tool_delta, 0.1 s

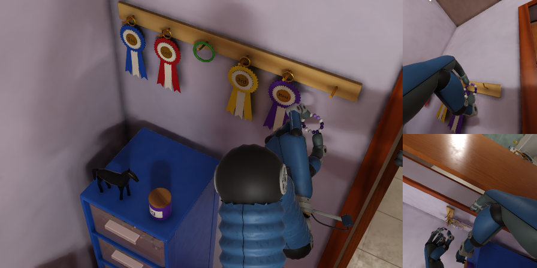R 577 930 752, -97 -14 19, 19 1 98, 154, tips 26 -17 196, 37 167 199, 7 168 200, -22 168 194. L 310 846 854, 45 12 89, 52 77 -37, 28, tips 29 -38 177, 30 -112 180, 11 -72 101, -18 -69 90. Camera 2253, 2 72 69, 100 -3 0

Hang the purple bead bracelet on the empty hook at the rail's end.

R500500500500500500500 L531484511501502499485t500495499i501505498m500500501r500500500
